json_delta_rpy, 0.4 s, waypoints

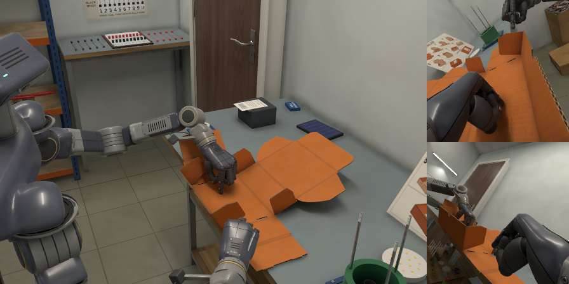R 479 -206 72, 48 69 -54, 37 40 84, 0, tips 21 44 80, 17 47 124, 6 43 74, -10 40 66, -22 39 60. L 555 43 15, 2 -23 -97, -31 92 -22, 0, tips 21 -44 80, 17 -47 124, 7 -43 74, -10 -40 66, -22 -38 60. Base. Camera 117 -898 727, 36 81 -47, 91 -40 0

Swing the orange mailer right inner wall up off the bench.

{"right": {"position": {"x": -17.4, "y": -42.7, "z": -70.1}, "rotation": {"roll": 16.6, "pitch": -14.7, "yaw": -17.7}, "thumb": {"thumb_x": 0.2, "thumb_y": 0.2, "thumb_z": 0.0}, "index": {"index_x": -0.2, "index_y": -0.1, "index_z": 0.3}, "middle": {"middle_x": 0.2, "middle_y": 0.3, "middle_z": 0.6}, "ring": {"ring_x": 0.0, "ring_y": 0.0, "ring_z": -0.1}, "little": {"little_x": -0.1, "little_y": 0.0, "little_z": 0.4}}, "left": {"position": {"x": 0.8, "y": -1.8, "z": -11.0}, "rotation": {"roll": 0.6, "pitch": 0.3, "yaw": 0.0}, "thumb": {"thumb_x": 0.0, "thumb_y": -0.1, "thumb_z": 0.1}, "index": {"index_x": -3.0, "index_y": -17.1, "index_z": 3.0}, "middle": {"middle_x": -0.2, "middle_y": 0.2, "middle_z": 0.3}, "ring": {"ring_x": 0.0, "ring_y": 0.0, "ring_z": -0.1}, "little": {"little_x": 0.1, "little_y": 0.0, "little_z": -0.1}}, "base": {"forward": 0.2, "left": 0.0, "turn_left": 0.0}}
